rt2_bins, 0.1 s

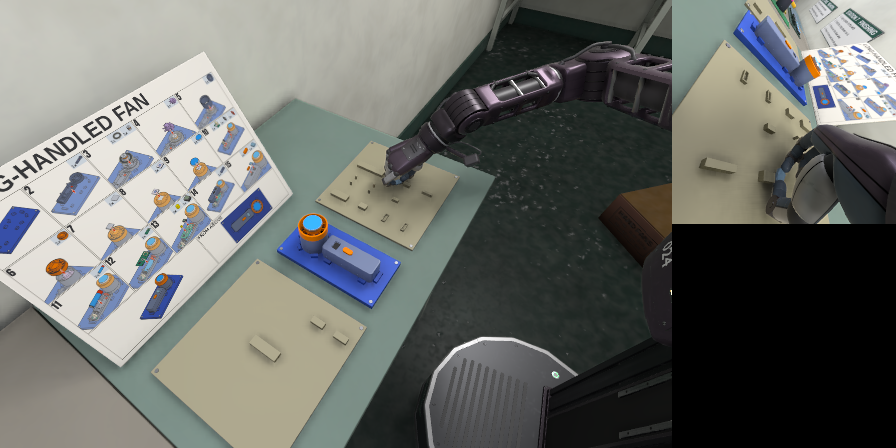R 498 -213 -1, 24 -14 -96, 64 77 5, 5, tips 15 26 90, 15 50 91, 6 37 55, -8 34 50, -18 33 45. Base. Camera 380 333 561, 27 -55 -79, -91 -42 -2

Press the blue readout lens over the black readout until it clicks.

0 128 128 130 128 128 128 255 128 128 128 128 128 128 128 128 128 128 128 128 128 128 128 128 128 128
